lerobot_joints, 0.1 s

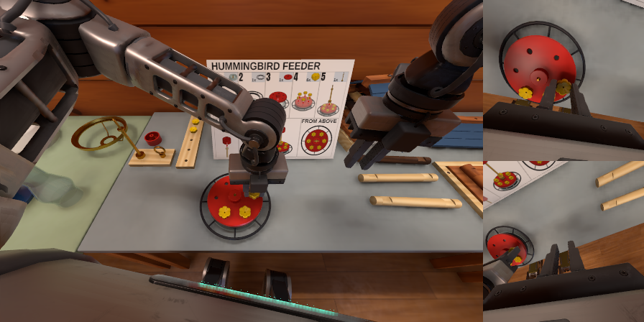R joints 117 52 -104 125 -73 87 -109, 345 -180 197, -1 0 -100, -1 -100 0, 19. L joints 101 16 -109 118 -88 71 -69, 308 13 81, 0 0 -100, 18 -98 0, 27. Torso joints 359. Base. Head 10 52. Camera 115 13 445, 61 10 -78, 17 -99 0
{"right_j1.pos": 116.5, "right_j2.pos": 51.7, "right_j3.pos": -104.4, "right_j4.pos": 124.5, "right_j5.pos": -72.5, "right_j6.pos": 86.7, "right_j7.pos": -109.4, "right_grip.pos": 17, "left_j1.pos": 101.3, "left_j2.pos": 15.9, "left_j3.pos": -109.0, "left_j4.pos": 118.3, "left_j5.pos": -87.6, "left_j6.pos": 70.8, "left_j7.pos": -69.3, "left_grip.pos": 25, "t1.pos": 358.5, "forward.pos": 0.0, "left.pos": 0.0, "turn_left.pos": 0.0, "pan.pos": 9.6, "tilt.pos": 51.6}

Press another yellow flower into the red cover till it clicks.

{"right_j1.pos": 116.5, "right_j2.pos": 51.8, "right_j3.pos": -104.4, "right_j4.pos": 124.5, "right_j5.pos": -72.5, "right_j6.pos": 86.7, "right_j7.pos": -109.5, "right_grip.pos": 17, "left_j1.pos": 101.3, "left_j2.pos": 16.0, "left_j3.pos": -108.9, "left_j4.pos": 118.3, "left_j5.pos": -87.6, "left_j6.pos": 70.9, "left_j7.pos": -69.4, "left_grip.pos": 0, "t1.pos": 358.5, "forward.pos": 0.0, "left.pos": 0.0, "turn_left.pos": 0.0, "pan.pos": 9.5, "tilt.pos": 51.5}
